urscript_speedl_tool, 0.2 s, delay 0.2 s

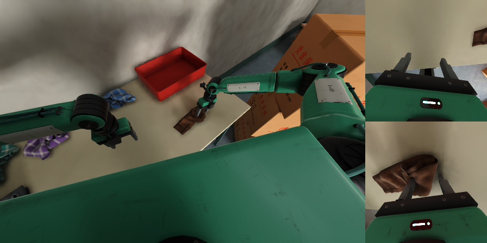R 124 662 447, -20 97 -13, 81 24 53, 64. L -235 474 178, 0 100 -1, 92 0 39, 79. Base. Head -14 60. Camera 683, 0 87 50, 100 0 0

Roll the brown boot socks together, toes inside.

speedl(in_tool([-0.001, -0.018, 0.005, 0.02, -0.01, 0.00]), a=5) # right
rq_move(146) # right
speedl(in_tool([0.002, 0.000, 0.001, 0.00, 0.00, 0.00]), a=5) # left
rq_move(71) # left
set_base([0.000, 0.000, 0.00])
set_head([0.00, 0.00])
